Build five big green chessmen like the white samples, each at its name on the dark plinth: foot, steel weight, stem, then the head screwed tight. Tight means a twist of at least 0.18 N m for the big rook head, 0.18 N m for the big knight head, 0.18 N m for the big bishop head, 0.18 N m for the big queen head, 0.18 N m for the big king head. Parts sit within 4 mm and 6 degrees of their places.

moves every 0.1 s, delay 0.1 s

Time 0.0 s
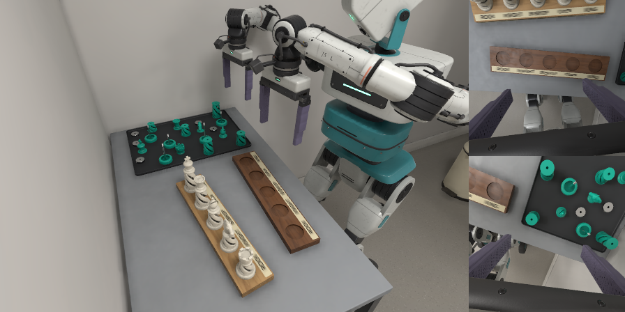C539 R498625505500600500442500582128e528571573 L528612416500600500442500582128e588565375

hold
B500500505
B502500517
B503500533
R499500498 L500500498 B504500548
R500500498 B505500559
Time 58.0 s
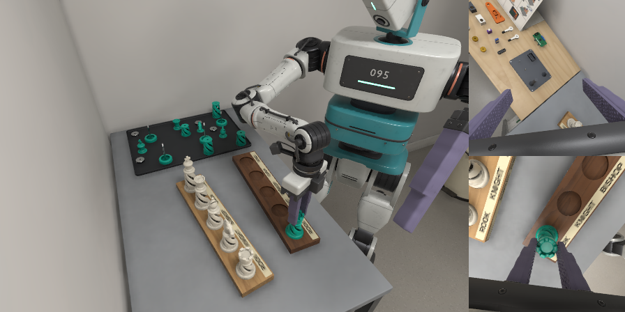C539 R539656375500600500569500573036e507605441 L562575297458582461409460513128e648551359

hold
hold
hold
R500500499500496500500
R500501499500475500500
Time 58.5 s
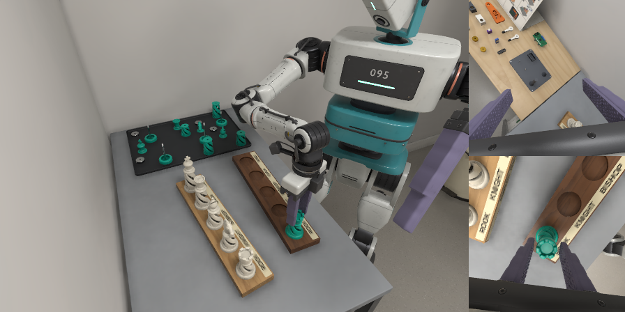C539 R539657376500600500568500573046e506605441 L562575297458582461409460513128e648551359

R501502500500453500500
R500501500500444500500
R500500500500443500500e496489500
R500500500500443500500
R500500500500442500500
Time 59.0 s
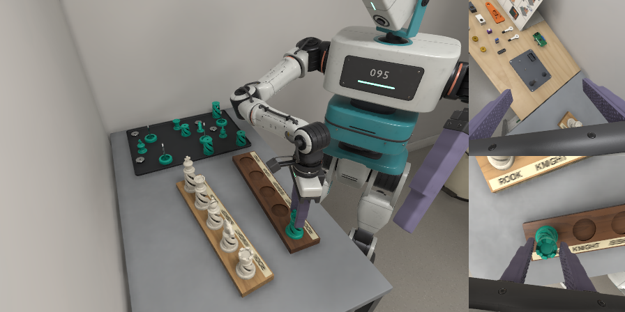C539 R539657375500600500484500599046e505602441 L562575297458582461409460513128e648551359

R500500500500442500500
R500500500500442500500
R500500500500442500500
R500500500500442500500e498493500
R500500500500443500500
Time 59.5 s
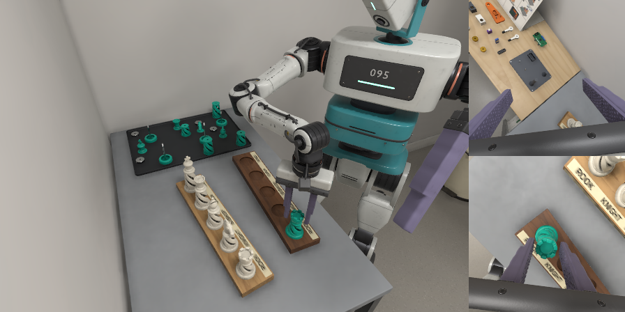C539 R539657375500600500404500529046e504600441 L562575297458582461409460513128e648551359

R500500500500443500500
R500500500500442500500
R500500500500442500500e499492499
R500500500500442500500
R500500500500442500500
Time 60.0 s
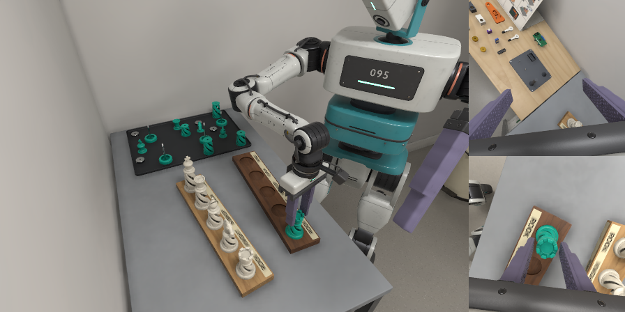C539 R539657375500600500431500428046e504596441 L562575297458582461409460513128e648551359

R499500500500443500500
R500500500500443500500
R500500500499442500500e498494501
R500500500499442500500
R500500500500442500500
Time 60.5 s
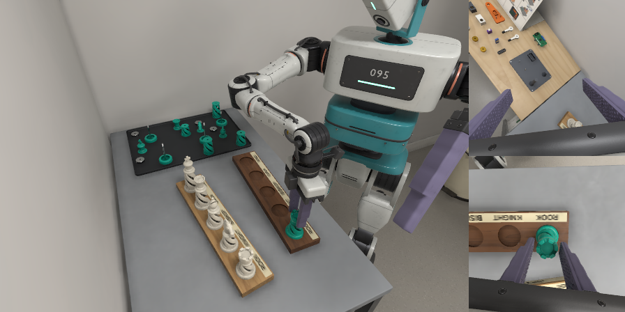C539 R539657375500600500534500406046e503594441 L562575297458582461409460513128e648551359

R500500500500442500500
R500500500500443500500
R500500500500443500500e499493500
R500500500500442500500
R500500500500446500500
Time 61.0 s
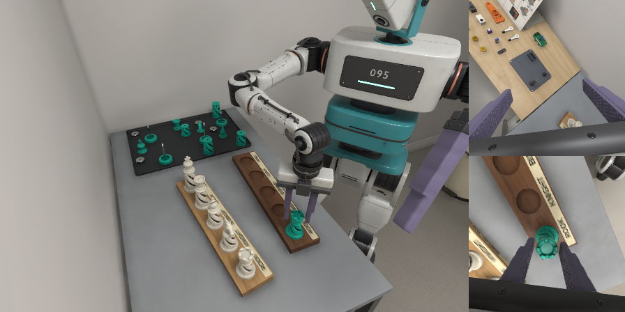C539 R539657375500600501599500487046e503592441 L562575297458582461409460513128e648551359

R500500500500467500500
R500500499500489500500
hold
hold
R500500500500500499460
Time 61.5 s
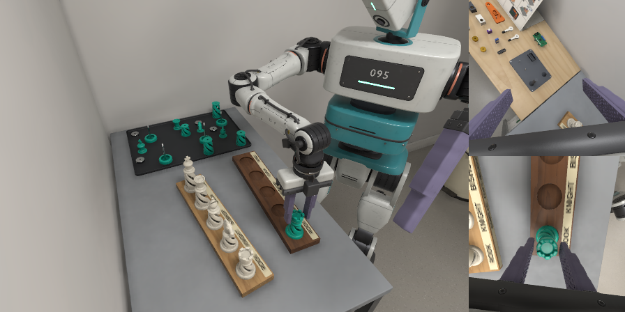C539 R539657375500600501596500528046e503591441 L562575297458582461409460513128e648551359

R500500500500500499460
R500500500500500500460
R500500500500500501464
R500500500500502500500
R500502501500512500500
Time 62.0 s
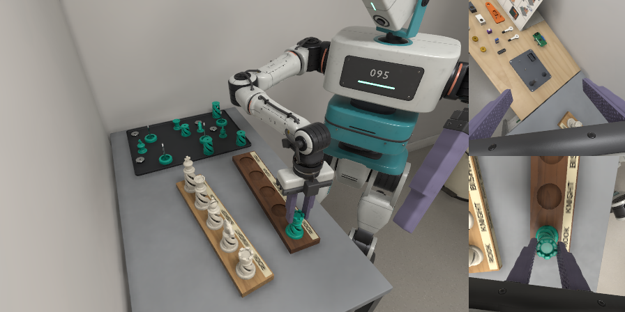C539 R539657375500600501596500528036e503591441 L562575297458582461409460513128e648551359

R500503501500524500500
R500504501500540500500
R500504501500553500500
R500504501500558500500e500501500
R500504501500558500500
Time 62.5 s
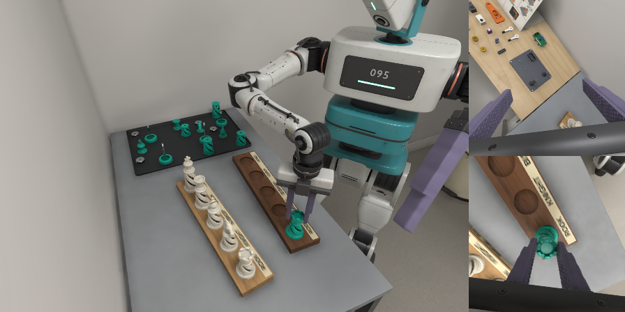C539 R539657375500600500592500460036e503593441 L562575297458582461409460513128e648551359

R500504501500559500500
R500504501500559500500
R500504501500559500500
R500504501500559499500
R499504501500559499500e499504502
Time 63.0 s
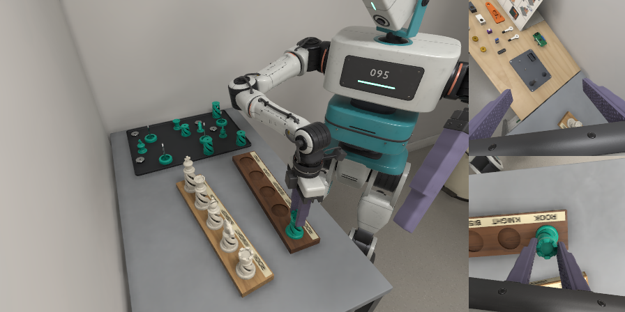C539 R539657375500600500505500400036e503594441 L562575297458582461409460513128e648551359

R500504501501559500500e500502501
R500504501501559500500
R500504501501559500500
R500504501500559500500
R500504501500559500500
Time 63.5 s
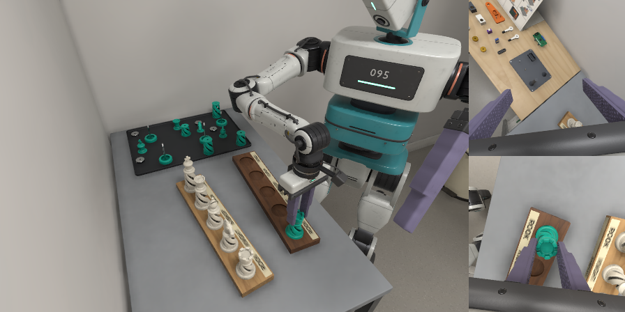C539 R539657375500600500418500442036e504597441 L562575297458582461409460513128e648551359

R500504501501559500500e502505499
R500504501501559500500e501503500
R500504501500559500500
R500504501500559500500
R500504501501559500500
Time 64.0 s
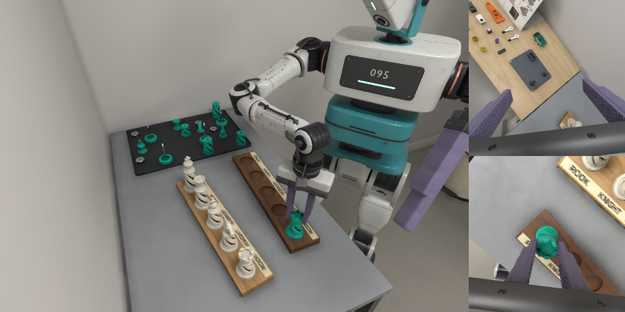C539 R539657375500600499413500549036e504599441 L562575297458582461409460513128e648551359

R500504501501559499500
R500504501500559500500e502508501
R500504501500559500500e502508501
R500504501501559500500e503508500
R500504501501557499500e503508500
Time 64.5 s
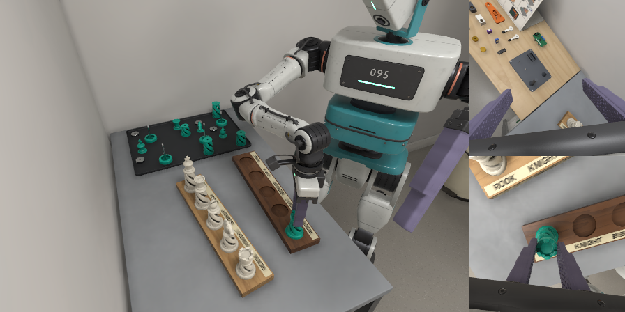C539 R539657375500600500517500599036e506603441 L562575297458582461409460513128e648551359

R500502501500546500500
R500500501500532500500
R500500501500517500500
hold
hold
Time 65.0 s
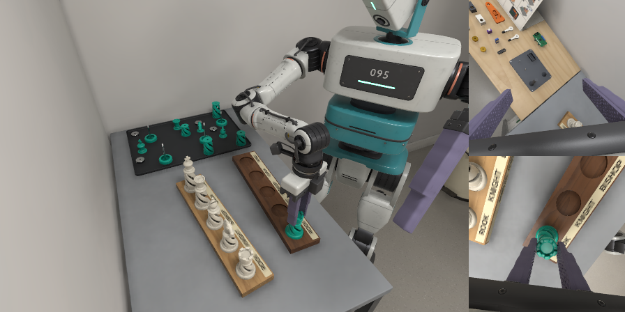C539 R539657375500600500571500570036e507606441 L562575297458582461409460513128e648551359

hold
R500500500501500500514
R500500500501500500510
hold
hold
hold
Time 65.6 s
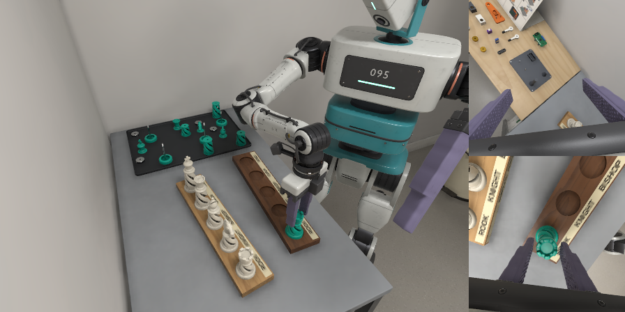C539 R539657376500600501571500570050e507606441 L562575297458582461409460513128e648551359

hold
R500500500499487499500
R500500500500463499500
R500500500500447500500
R501500500500443500500e496490500
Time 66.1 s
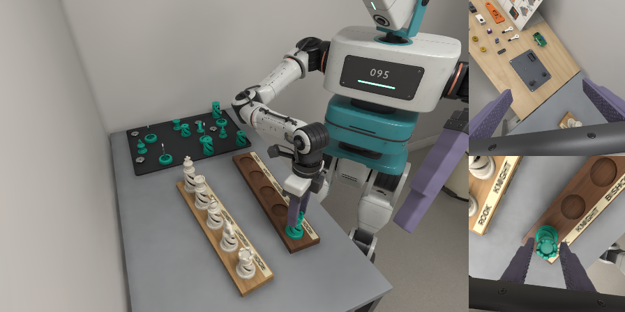C539 R539657376500600500550500586046e507606441 L562575297458582461409460513128e648551359

R500500500500442500500
R499499500500442500500
R500500500500442500500
R500500500500442500500
R500500500500442500500e498491499
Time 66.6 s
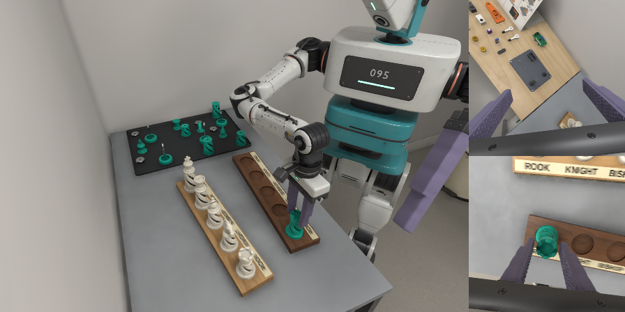C539 R539657376500600500455500589046e505601441 L562575297458582461409460513128e648551359

R500500500500442500500
R500500500500442500500
R500500500500442500500
R500500500500442500500
R500500500500442500500e499493499
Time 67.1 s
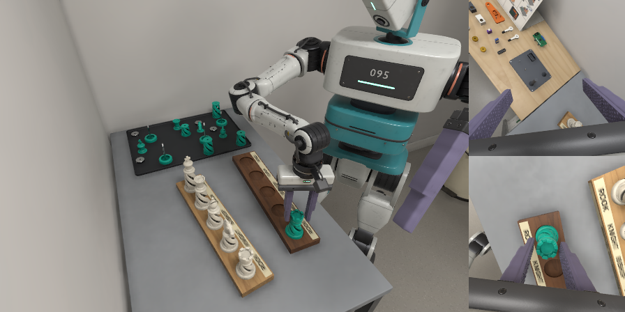C539 R539657376500600500400500499046e504598441 L562575297458582461409460513128e648551359

R500500500500442500500
R500500500500442500500
R500500500500442500500
R500500500500442500500e499494500
R500500500500442500500
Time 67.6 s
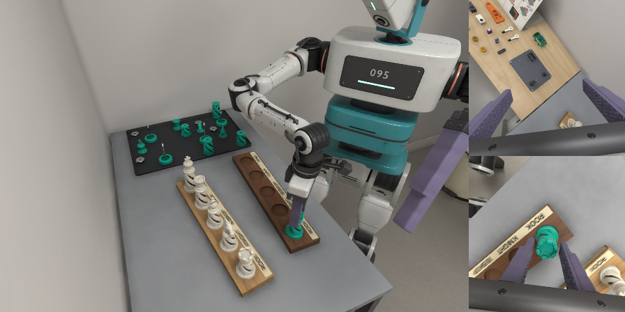C539 R539657376500600500467500406046e504596441 L562575297458582461409460513128e648551359

R499500500500442500500
R500500500500442500500
R500500500500442500500
R500500500500442499500e498493501
R500500500500442499500
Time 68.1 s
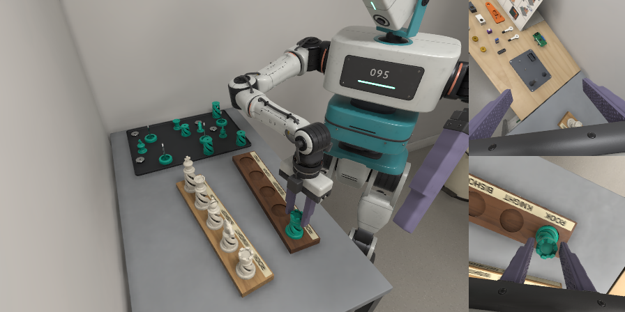C539 R539657376500600501570501428046e503594441 L562575297458582461409460513128e648551359

R500499500499442500500
R500500500499442500500
R500500500500455500500
R500500500500478500500
hold
